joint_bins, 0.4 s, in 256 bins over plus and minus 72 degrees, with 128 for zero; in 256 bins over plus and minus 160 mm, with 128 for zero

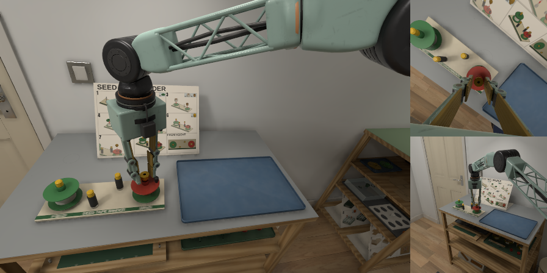R joints 26 63 48 0 70 -147, 974 -468 113, 0 0 -100, -86 -51 0, 37. Torso joints 143. Base. Camera 908 -19 560, -20 -80 -56, -98 17 10

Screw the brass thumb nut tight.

128 128 128 128 128 127 20 128 128 128 128
